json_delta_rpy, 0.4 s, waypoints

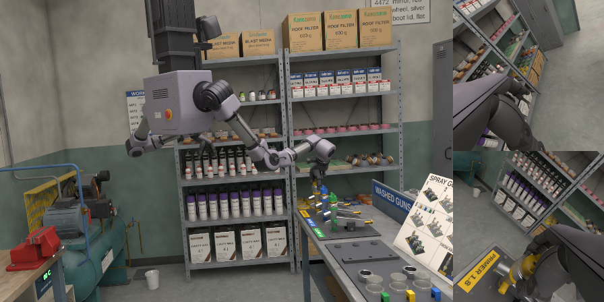R 576 -277 142, -1 -1 -100, 56 83 -1, 38, tips 15 20 124, 23 73 125, 5 73 125, -11 40 63, -27 38 57. L 401 362 283, 0 0 -100, -100 0 0, 96, tips 15 12 123, 26 -105 124, 5 -106 125, -16 -106 122, -40 -102 103. Base. Camera -892 -1358 583, 64 76 -13, 76 -65 -8

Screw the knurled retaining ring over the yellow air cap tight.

{"right": {"position": {"x": 1.8, "y": -0.6, "z": 0.0}, "rotation": {"roll": 0.1, "pitch": -0.1, "yaw": -47.1}, "grip": 0.24, "thumb": {"thumb_x": 2.0, "thumb_y": 16.9, "thumb_z": -3.6}, "index": {"index_x": -1.0, "index_y": -8.9, "index_z": -1.6}, "middle": {"middle_x": 0.0, "middle_y": -10.0, "middle_z": -2.0}, "ring": {"ring_x": 0.0, "ring_y": 1.0, "ring_z": -4.9}, "little": {"little_x": 0.0, "little_y": 1.0, "little_z": -3.3}}, "left": {"position": {"x": 0.2, "y": -0.1, "z": 0.0}, "rotation": {"roll": 0.0, "pitch": -0.1, "yaw": 0.0}}, "base": {"forward": -0.1, "left": -0.1, "turn_left": 0.0}}
